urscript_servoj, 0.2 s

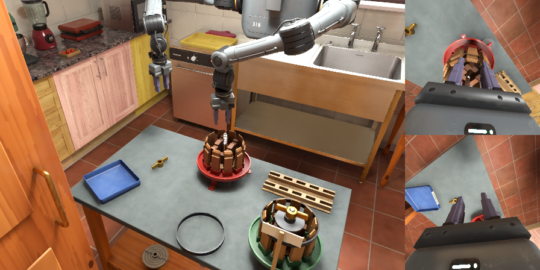R joints 102 82 -118 122 -75 -8 56, 334 -416 1101, 0 0 -100, -95 30 0, 40. L joints 86 -10 -115 89 -66 -3 -135, 349 -97 1027, 0 0 -100, -60 80 0, 40. Torso joints 782. Base. Camera 1360 367 1731, -72 -40 -58, -48 87 0
servoj([1.7754, 1.4386, -2.0672, 2.1352, -1.3047, -0.1325, 0.9742]) # right
rq_move(148) # right
servoj([1.5068, -0.1663, -2.0026, 1.5544, -1.1444, -0.0557, -2.3485]) # left
rq_move(148) # left
set_torso([0.782])
set_base([0.000, 0.000, 0.0000])

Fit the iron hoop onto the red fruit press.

servoj([1.7759, 1.4375, -2.0667, 2.1337, -1.3047, -0.1319, 0.9738]) # right
servoj([1.5070, -0.1669, -2.0028, 1.5522, -1.1443, -0.0551, -2.3504]) # left
set_base([0.001, 0.000, 0.0000])
